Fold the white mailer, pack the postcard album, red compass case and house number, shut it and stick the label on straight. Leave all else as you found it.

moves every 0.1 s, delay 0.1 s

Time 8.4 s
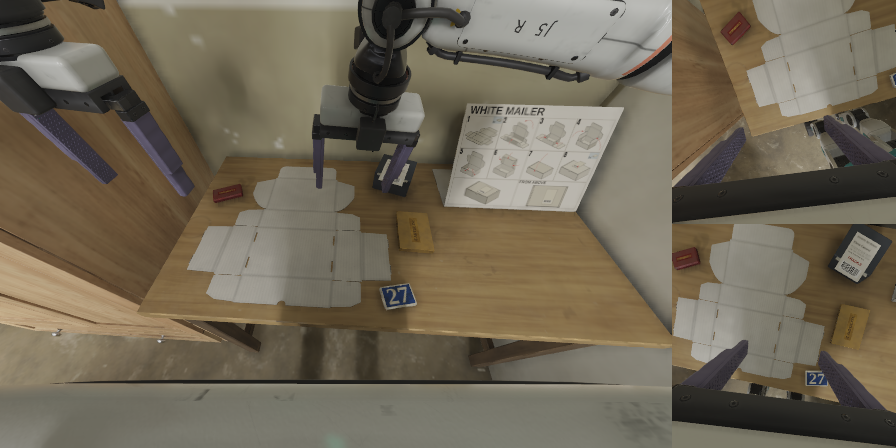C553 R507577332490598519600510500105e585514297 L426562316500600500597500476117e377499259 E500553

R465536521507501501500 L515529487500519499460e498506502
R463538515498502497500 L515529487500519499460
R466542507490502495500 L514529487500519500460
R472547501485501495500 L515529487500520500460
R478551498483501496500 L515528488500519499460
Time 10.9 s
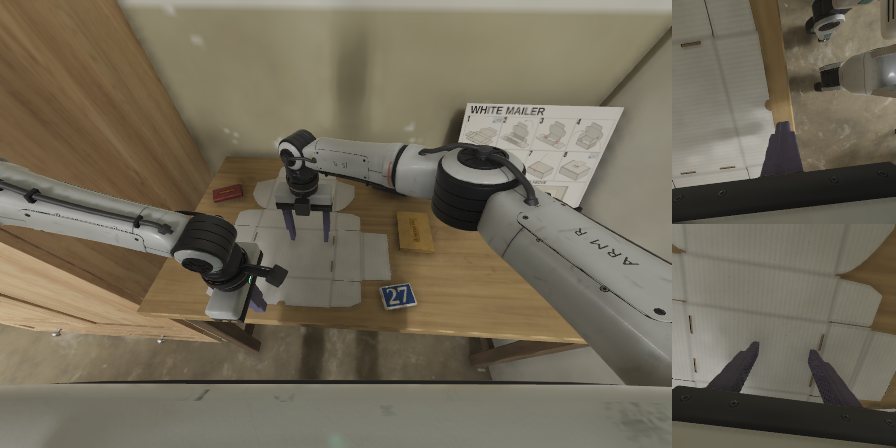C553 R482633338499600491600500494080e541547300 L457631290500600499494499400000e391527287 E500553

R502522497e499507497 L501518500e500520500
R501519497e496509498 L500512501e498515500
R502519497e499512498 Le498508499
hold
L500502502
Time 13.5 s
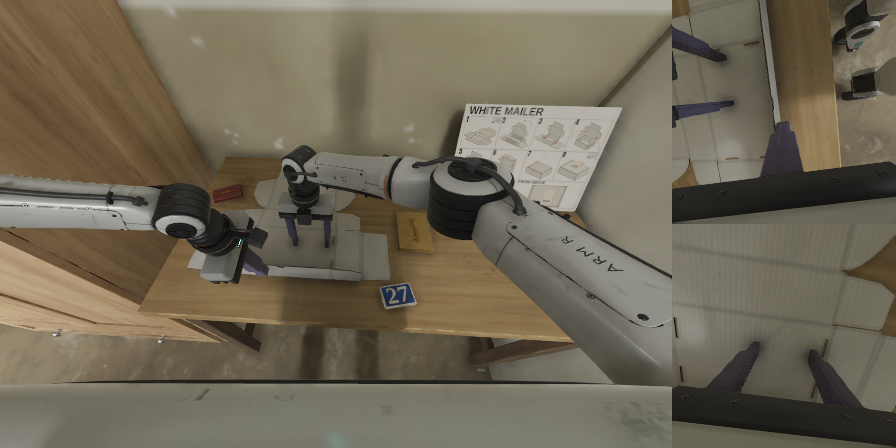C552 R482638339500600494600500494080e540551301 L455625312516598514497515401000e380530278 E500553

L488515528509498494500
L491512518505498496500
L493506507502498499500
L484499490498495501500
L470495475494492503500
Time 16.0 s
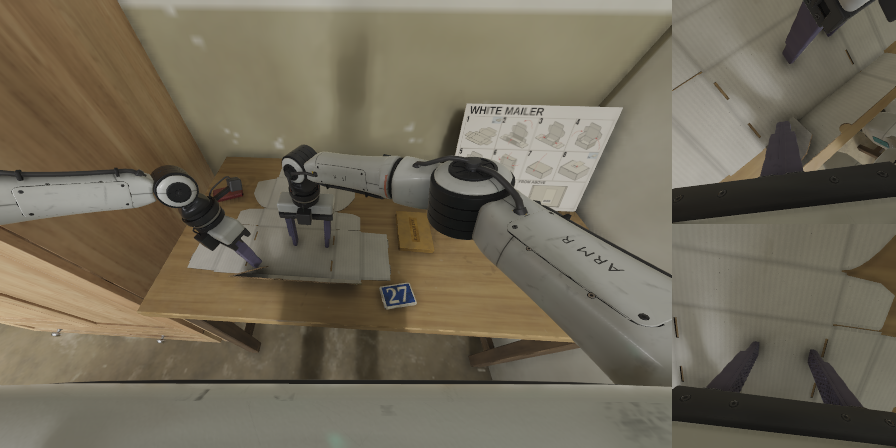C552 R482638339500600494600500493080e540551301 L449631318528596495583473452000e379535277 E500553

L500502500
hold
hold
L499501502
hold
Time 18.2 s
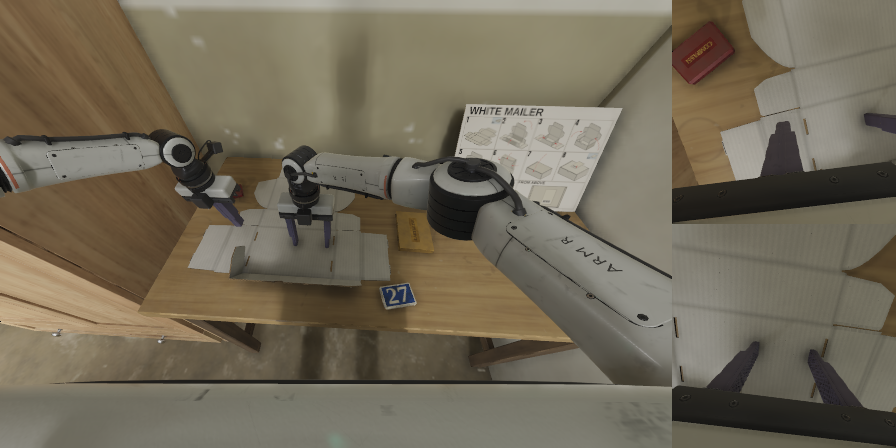C552 R482638339500600494600500493080e540551301 L427629353511599509599491486000e386534285 E500553

L471524536501494508500
L485525522
L499520509
L508512502
L512505501e505497504
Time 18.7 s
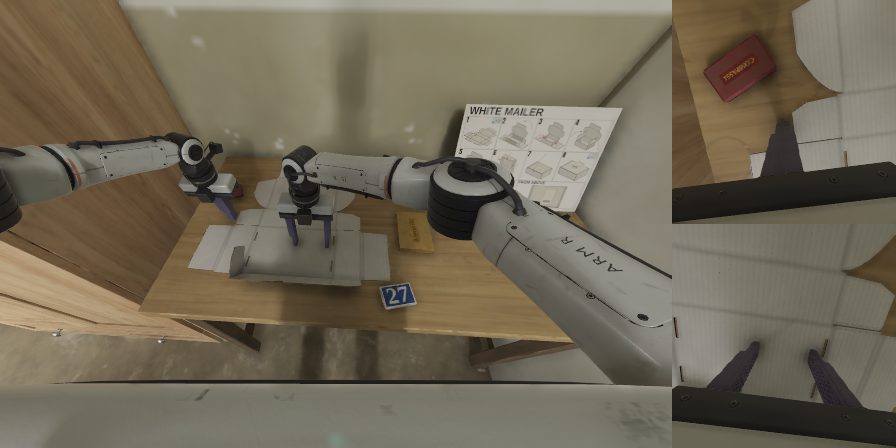C552 R482638339500600494600500493080e540551301 L417639364501599510600500494000e397541292 E500553

L511505501
L509504501
L507497501
L508488501
L511481500
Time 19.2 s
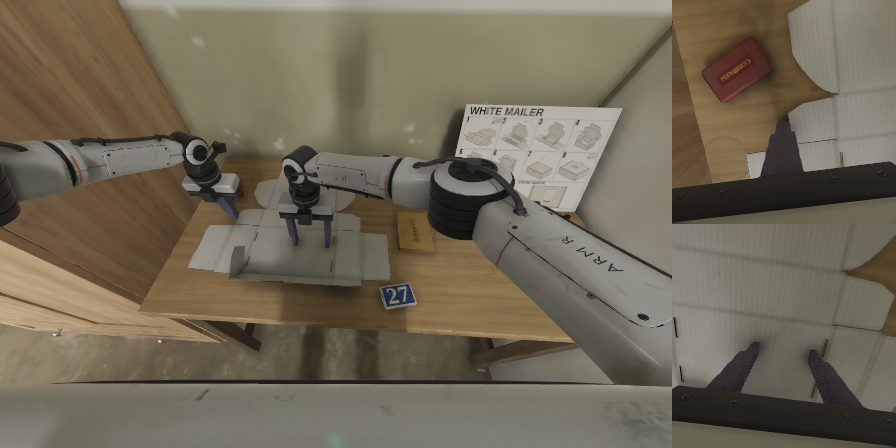C552 R482638339500600494600500493080e541551301 L419637364500599511600501494000e398540293 E500553

L515479500
L519479500
L523482500
L530492499499500495500
L535503499499500491500e504502503
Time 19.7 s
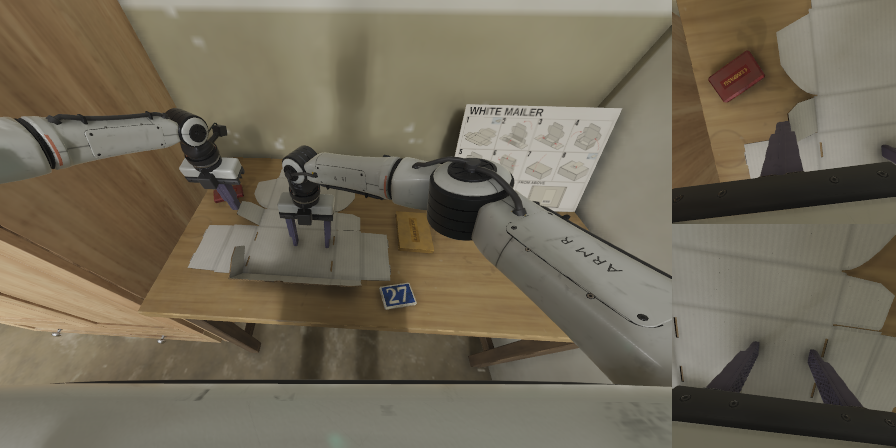C552 R482638339500600494600500493080e540551301 L425625364500599511600501494000e396533293 E500553

L533510499498501488500e503507502
L523506500499500488500
L522506500499500488500
L525510500499500488500
L525516500499500489500
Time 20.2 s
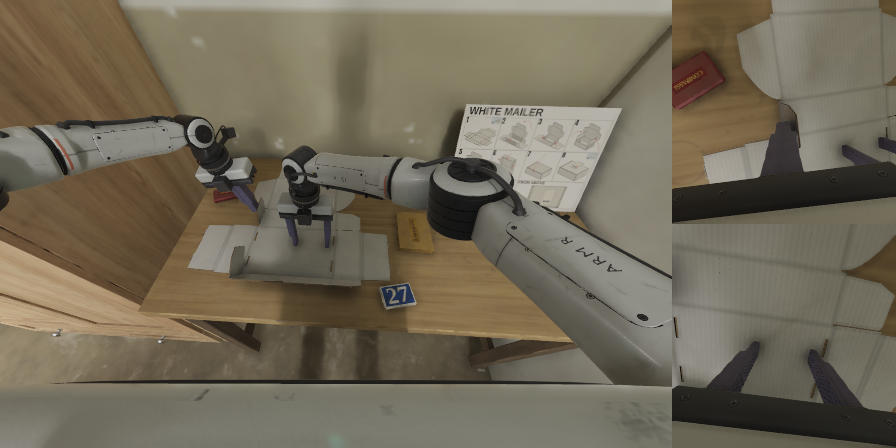C552 R482638339500600494600500494080e540551301 L441627363520597509598480494000e397536293 E500553

L523521500499500490500
L523523501
L523522502500500498500
L515514502
hold
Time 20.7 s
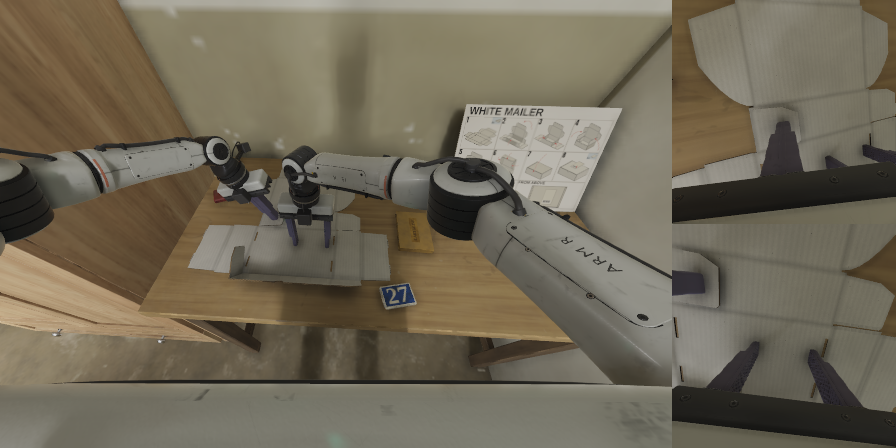C552 R482638339500600494600500493080e540551301 L452636363530595509595470494000e401545295 E500553

hold
hold
hold
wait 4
L493489497500501501500e490487496
R502515496 L482474488499501503500e478475489
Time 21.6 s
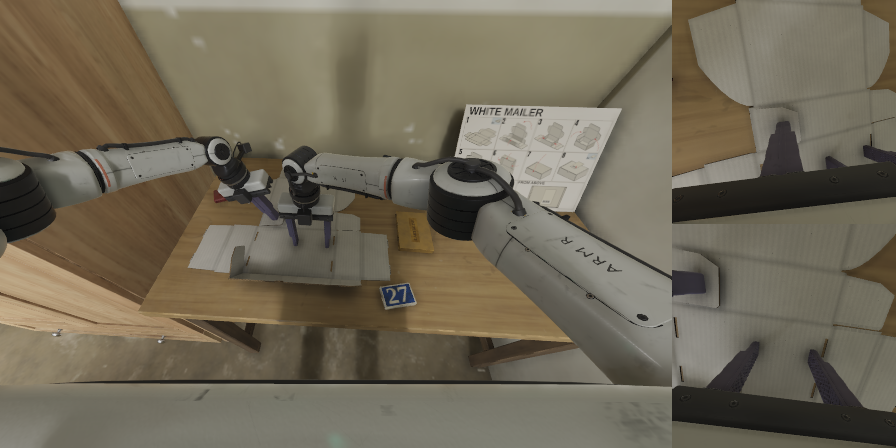C552 R482638339500600494600500494080e540551301 L452636362530595509595470494000e401545295 E500553

R505498496500499503500 L480478471498500505500e471475483
R508478495503500506460 L491495454497500507540e474481482
R513462490506501508460 L508509451498501511540e491486494
R518459481506501506460 L519516456500501515540e510489508
R523468473504500503500 L517522469500500513540e517497513
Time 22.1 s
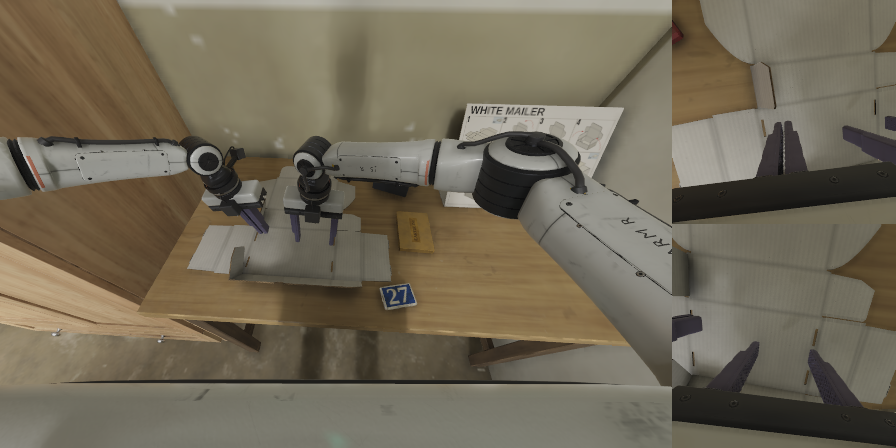C553 R486627334492600501599508493080e555545303 L449631342516599506599485493015e391534288 E500553

R526474469504500502460 L510523482500500507525e515502511
R527477466504500501460 L503523490499500503500e509508506
R526477465503501500461 L501519495e505510503
R524484462503501500500 L501519495
R522492460503500499500
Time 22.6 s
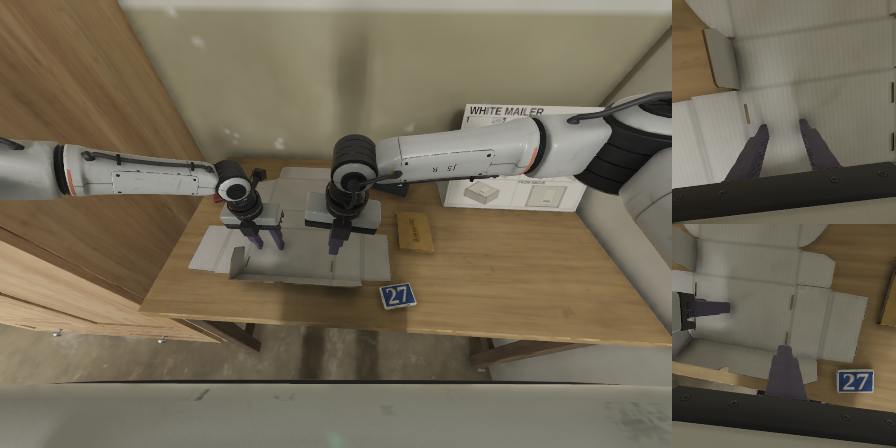C552 R499613317488599510599512493000e579534303 L453638337504600508600497493051e397534293 E500553

R519499458503500498500
R516504458503501498500
R512517469502501498500
R508532482501500499500
R504543494
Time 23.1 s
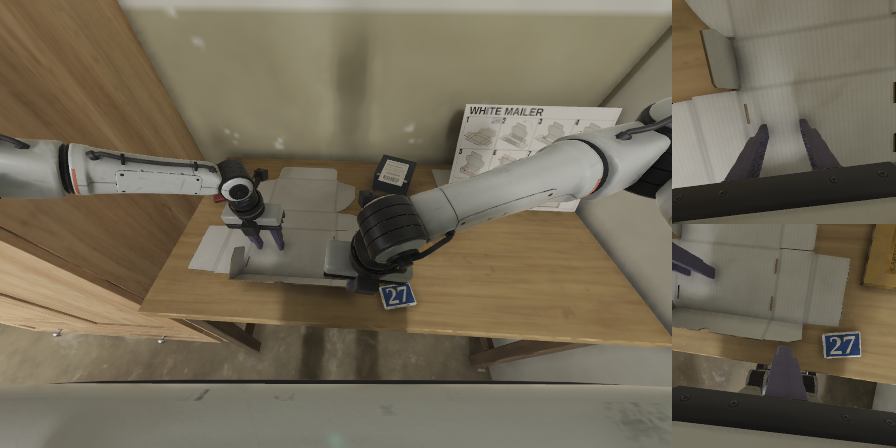C552 R508617297490598517599511493000e586532300 L453638336502600508600498493051e398534294 E500553

R501544502 L501519495499500496500
R500529504
hold
R500502502
hold
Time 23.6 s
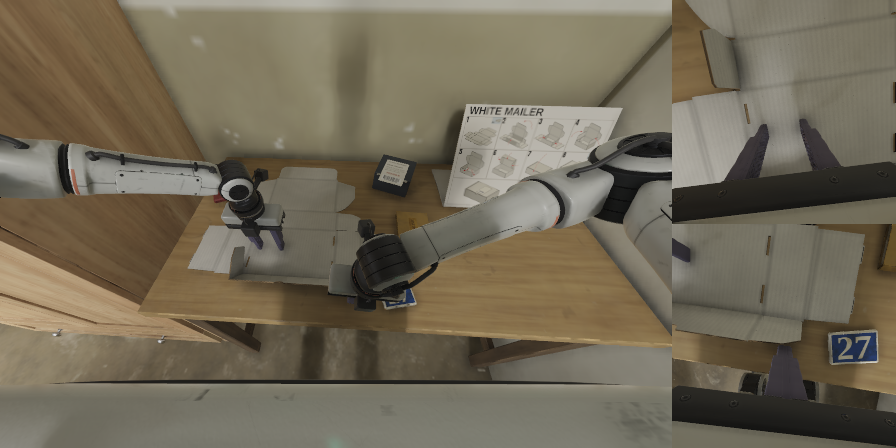C552 R509631296490598516599511494000e585542300 L453638336502600508600499493051e398534294 E500553

hold
hold
R499500502
R499501503
R499501503
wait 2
R500507519
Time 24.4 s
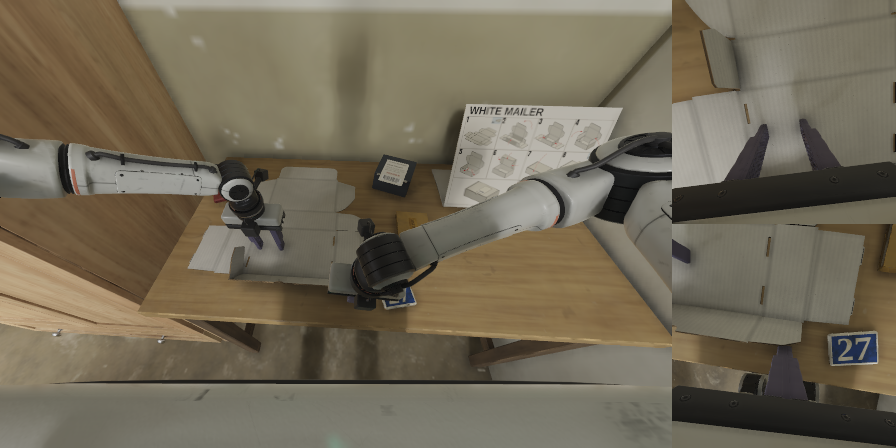C552 R509631296490598516599511494000e585542300 L453638336502600508600499493051e398534294 E500553

R501511535
R503507537498500502500
R502499533496500504500
R499499532494500504500
R493500535494500504500
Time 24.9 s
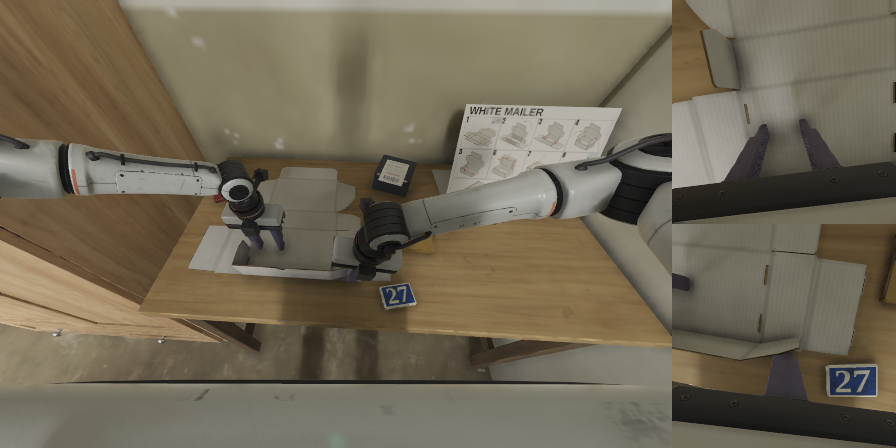C552 R509633312486598512599514494000e589542299 L453638337502600508600498493051e398534294 E500553

R481499530494499505500
R472498523494499505500
R470498514495499505500
R472499506496499505500
R472499498497499505500
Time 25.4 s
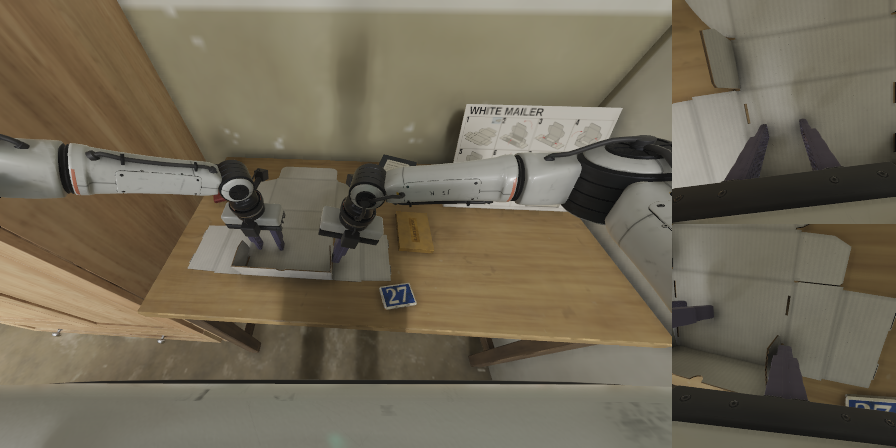C552 R498631323478597501597522493000e582544301 L453638336502600508600499493051e398534294 E500553

R471499490498499505500
R474501481499500504500
R479504476500500503500
R487504484
R495502495
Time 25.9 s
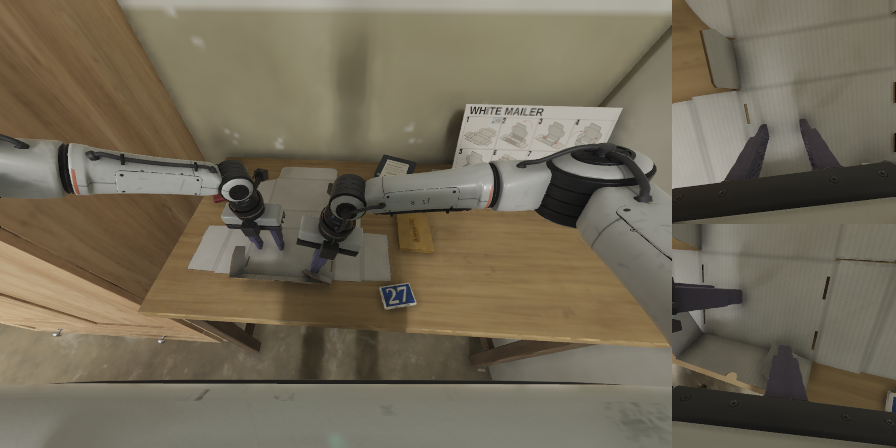C552 R485632314471596499596529494000e576547302 L453638336502600508600499493051e398534294 E500553

hold
hold
hold
hold
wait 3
R501501505500500500500
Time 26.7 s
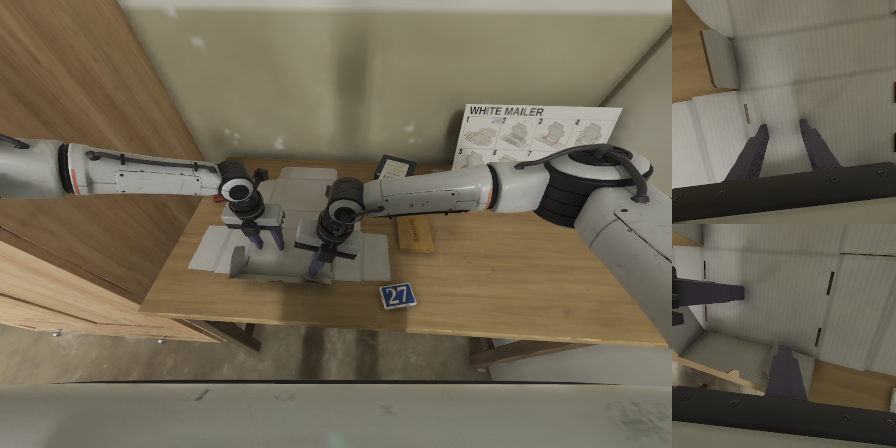C552 R485632314471596499596529494000e575547302 L453638336502600508600499493051e398534294 E500553

R506498525503501499500
R512495547506502497500e499489502
R521494554507502495500
R529496550505502493500
R539498542504501491500
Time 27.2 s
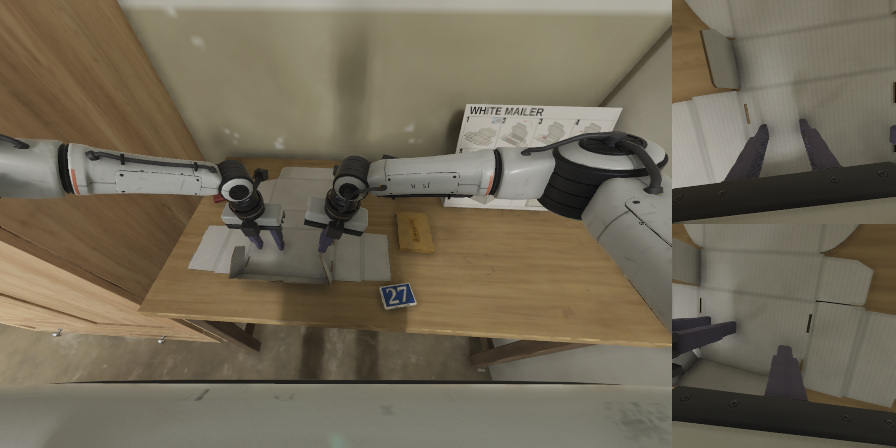C552 R492629332476597507597524494000e575544303 L453638336502600508600499493051e398534294 E500553

R547500535502501490500
R550504533501501489500
R548508533501500489500
R542516533501500490500
R532524531500500491500
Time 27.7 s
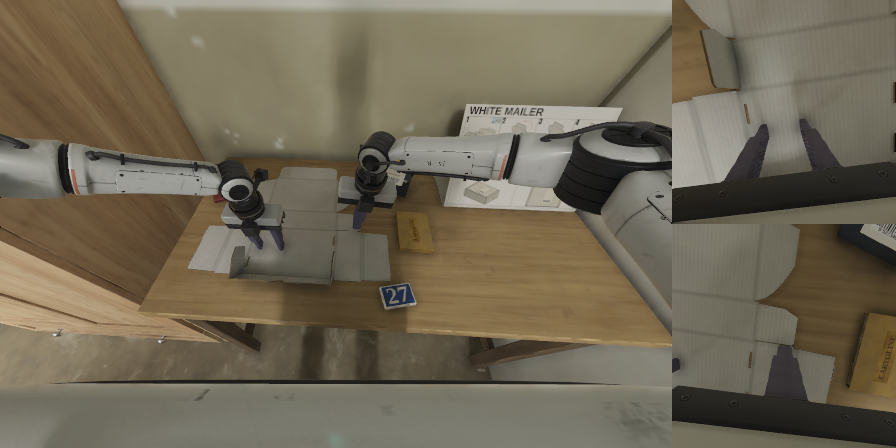C552 R517630350494599511600507494000e579541302 L453638336502600508600499493051e398534294 E500553

R516524519
R501518508500500498500
R491511503
R486505502
R487504501
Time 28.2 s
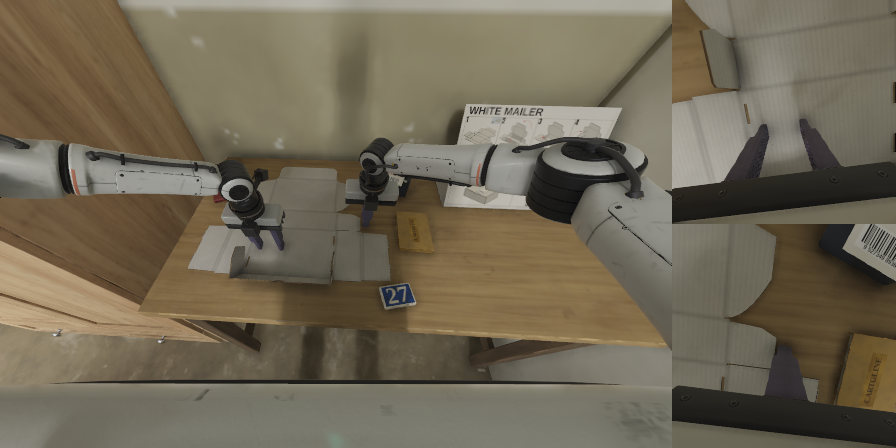C552 R522638357501599510600499493000e573546303 L453638337502600508600499493051e398534294 E500553

R491503501
R492496501
R491487501
R487479501
R485478501
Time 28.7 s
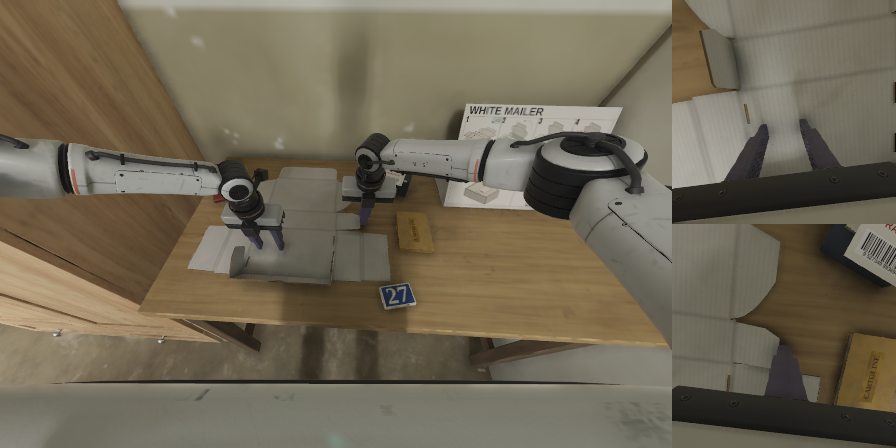C552 R521635357502599510600498493000e571544303 L453638336502600508600499493051e398534294 E500553

R487487501
hold
hold
hold
R486493501
R478485502500501502500
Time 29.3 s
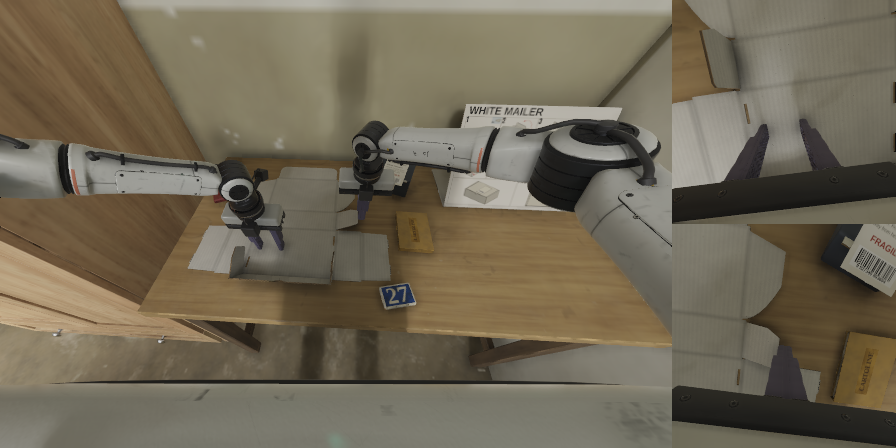C552 R519629357502599511600499493000e571541304 L453638336502600508600499493051e398534294 E500553

R469490502500505506500
R465502503500510510500
R473508502499511510500
R484504502500510509500
R490502502500509508500
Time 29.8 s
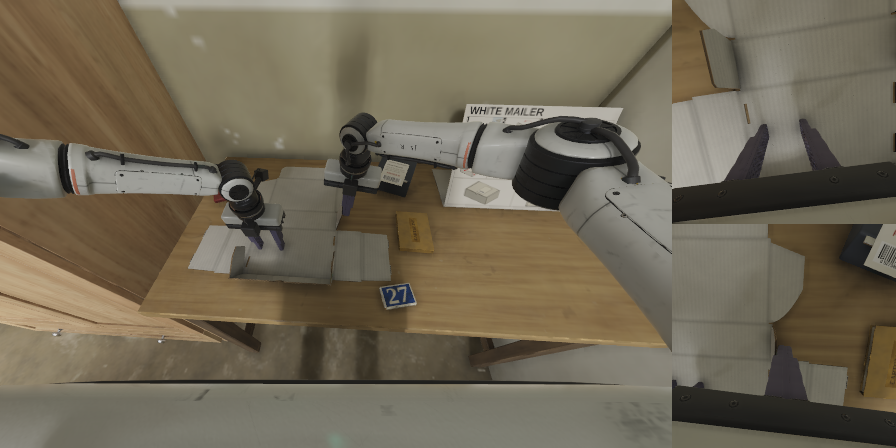C552 R506626358493599511598509482000e567541304 L453638336502600508600499493051e398534294 E500553

R491502502499508507500
R489504503499508507500
R488506503499508507500
R486506502499507507500
R486507502498507506500
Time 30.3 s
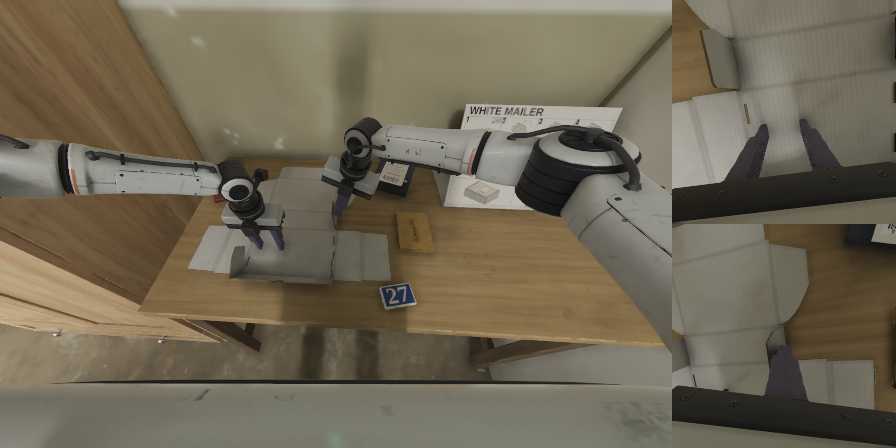C552 R501627358482598512592521466000e569544304 L453638336502600508600499493051e398534294 E500553

R487509502498507506500
R489511502498508506500
R490513502498508506500
R489513503498509505500
R487513503497510504500
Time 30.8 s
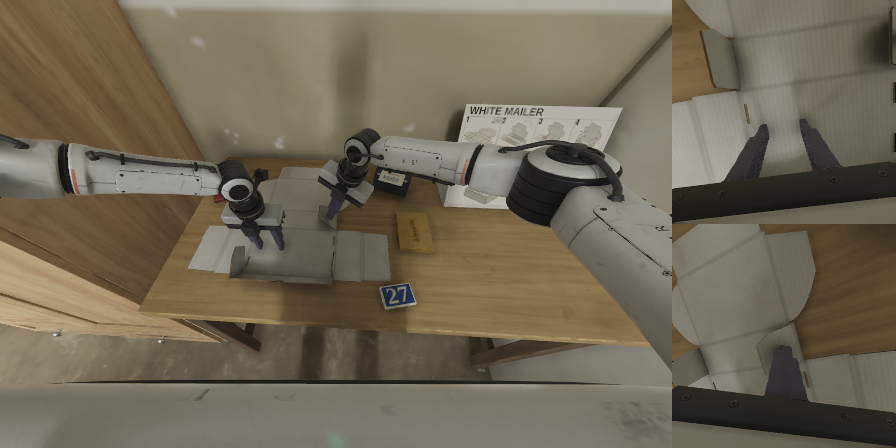C552 R495631359472595512583530453000e568548303 L453638336502600508600499493051e398534294 E500553

R485512504496511502500
R484511503496511501500
R485511503496511502500
R491508503496514502500
R494505502495516502500
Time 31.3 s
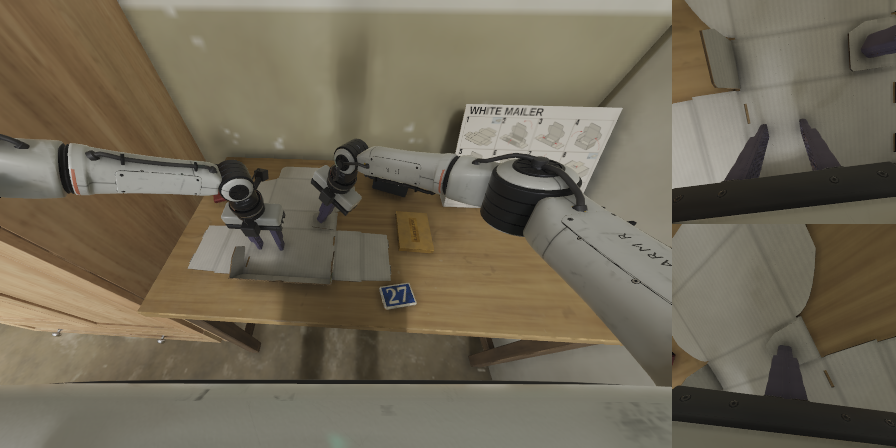C552 R488636360470595512570530436000e561552303 L453638336502600508600499493051e398534294 E500553

R495506501495516503500
R495506500495517503500
R495506499494517503500
R495505499494516503500
R495506498494516504500
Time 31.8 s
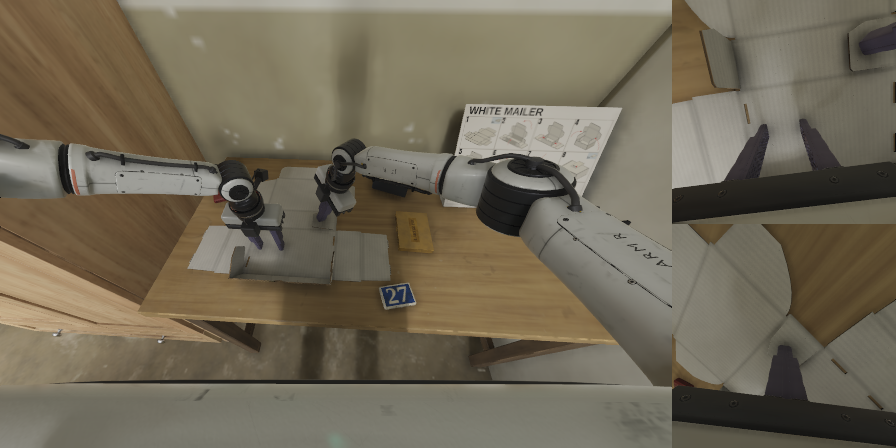C552 R487636361471595514545526415000e559552303 L453638336502600508600499493051e398534294 E500553

R495506497493517504500
R496506497493517503500e499499500
R496506496493516503540
R496506496493515503540
R496506495493515503540
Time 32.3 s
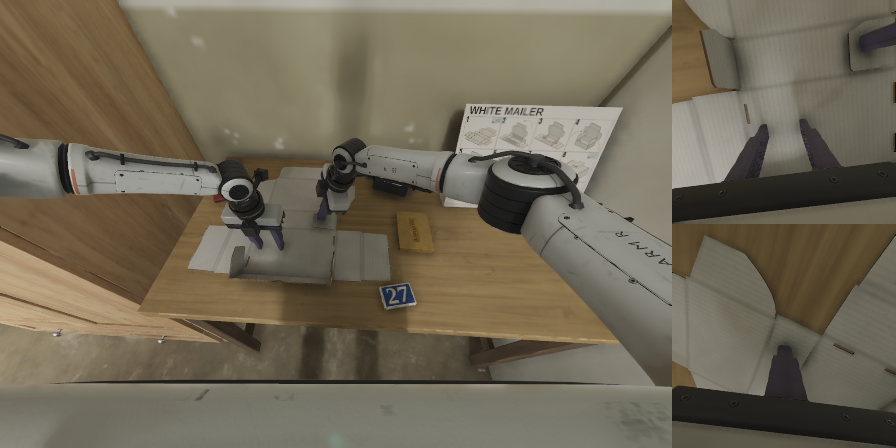C552 R488636361471595514515519403000e560551303 L453638336502600508600499493051e398534294 E500553

R496506495494514503540
R497507493494513501540
R503502492495508497540
R510494492496503494540
R516486497498501492540
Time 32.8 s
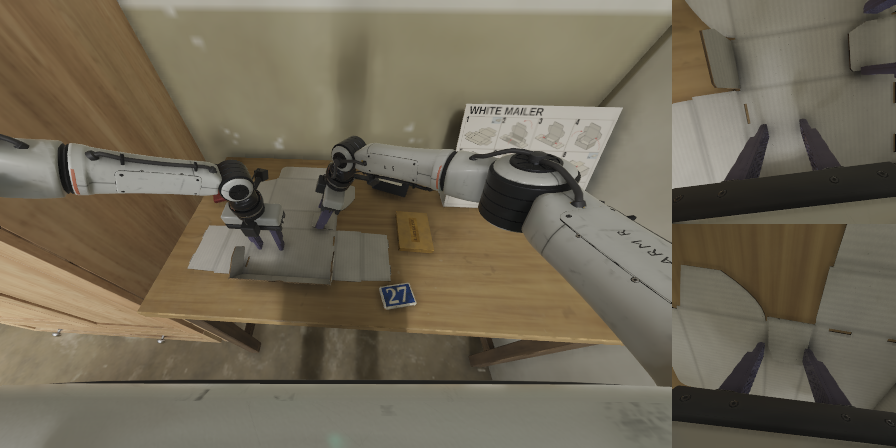C552 R488635360473595513491511401074e559550303 L453638336502600508600499493051e398534294 E500553

R517484498499500492534
R515490496499500491500
R515495494499500491500
R513498492499499491500
R513499493499500491500
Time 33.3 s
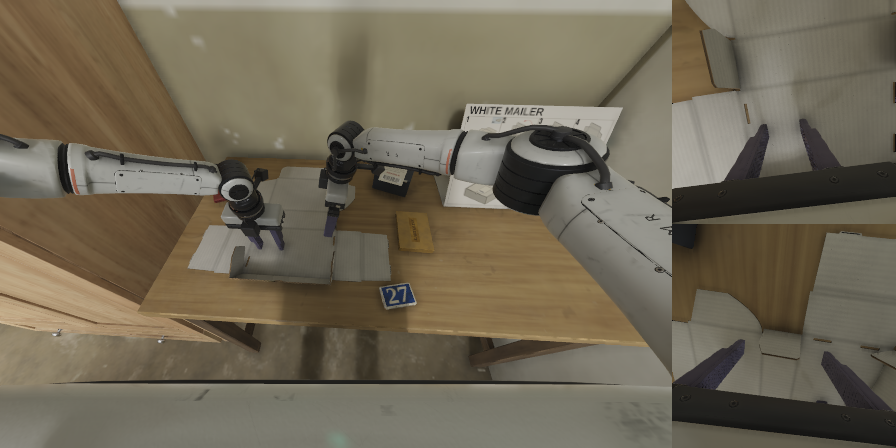C552 R496628357487599512492511401126e561543304 L453638336502600508600499493051e398534294 E500553

R507500496
hold
R501502502
hold
hold
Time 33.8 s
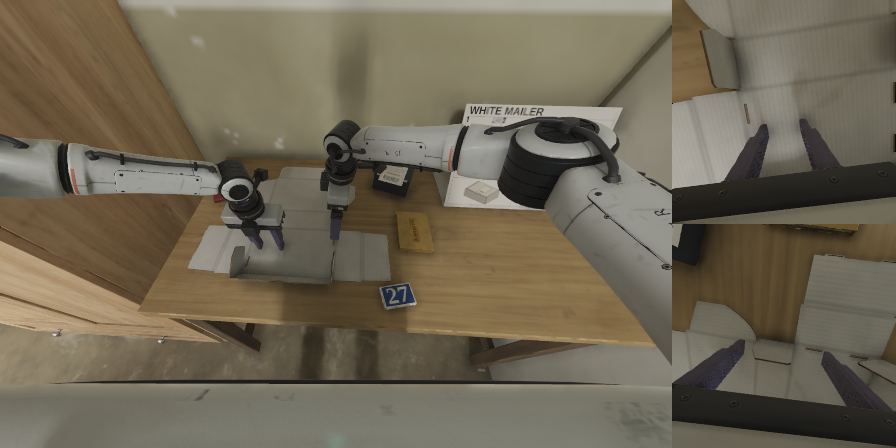C552 R500627354495599511493511401126e561541305 L453638336502600508600499493051e398534294 E500553

hold
hold
R499503501
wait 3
R499500492
R498497484499500499500
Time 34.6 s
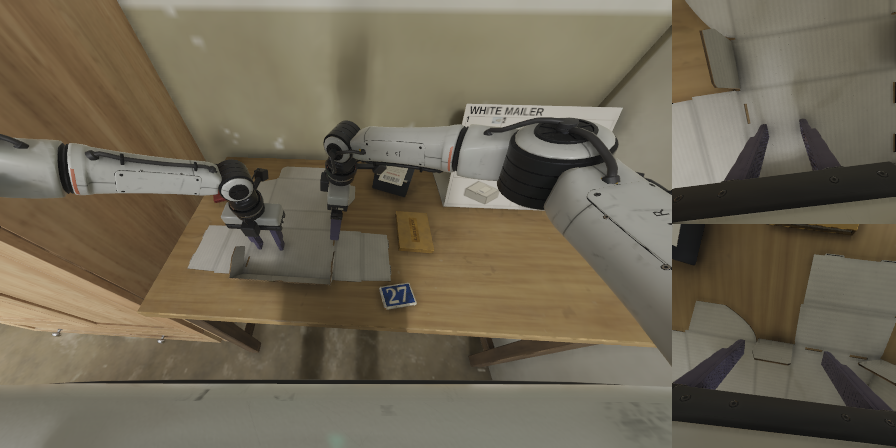C552 R500627354495599511493511401126e561541305 L453638336502600508600499493051e398534294 E500553

R499490482494500500500
R499483481488499501500
R498483477484499501500
R497486474484499501500
R497493471488499500500
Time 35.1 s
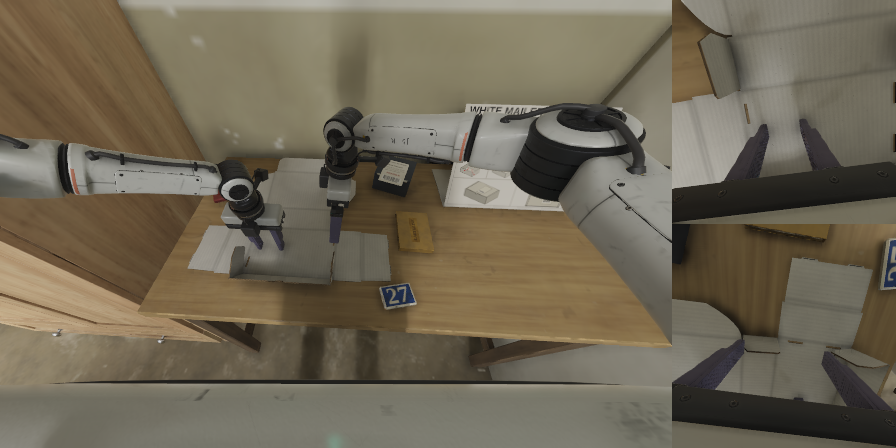C552 R500619346494600500493499400127e564537305 L453638336502600508600499493051e398534294 E500553

R498499470492499500500
R497505470
R498510473
R498517481498499499500
R499523490500500499478
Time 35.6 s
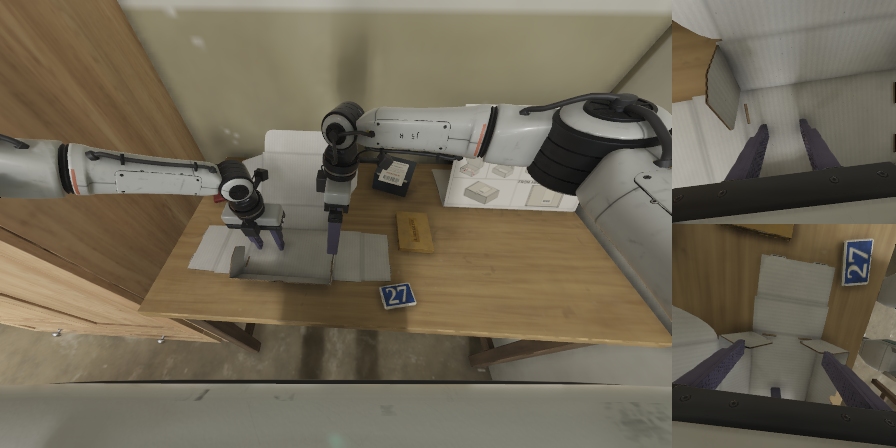C552 R498615333493600493494493400126e568535305 L453638337502600508600499493051e398534294 E500553

R501524496499500499500
R504525498496500499460
R505525498494500499460
R505527496493500498460
R505528497494500498460
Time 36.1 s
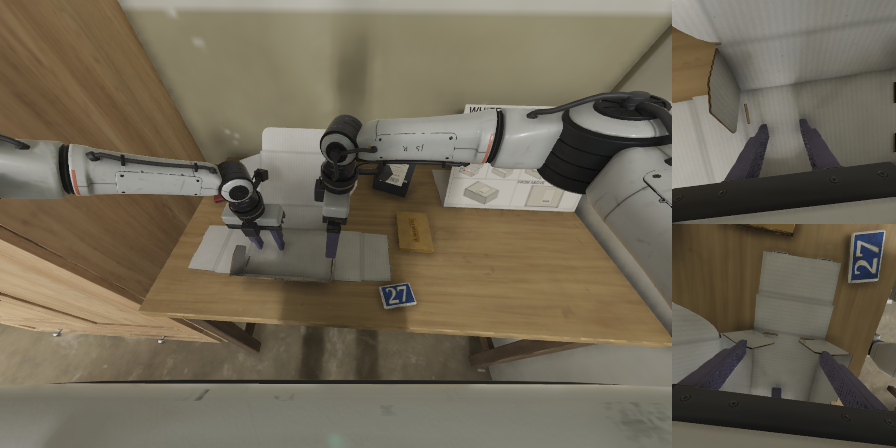C552 R498617333493600503494503400109e570534305 L453638337502600509600498493051e398534294 E500553

R505526501496501498475 L500515495497500496460
R506526501497501498500 L499497494496500496460
R506526500 L498475494496500497460
L497454500498500497500e487476490
L494449501497500499500
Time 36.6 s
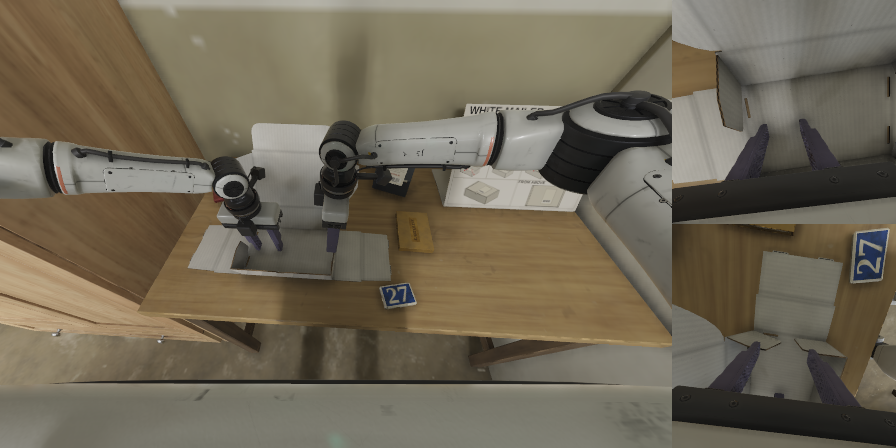C552 R498619332494600505494505400065e571534304 L453633334505600506600496493050e395532292 E500553

L481460502497500501466
L466473503497500502500
L455487503497500503500
L449497503497500503500e481497481
L447504504497500503500
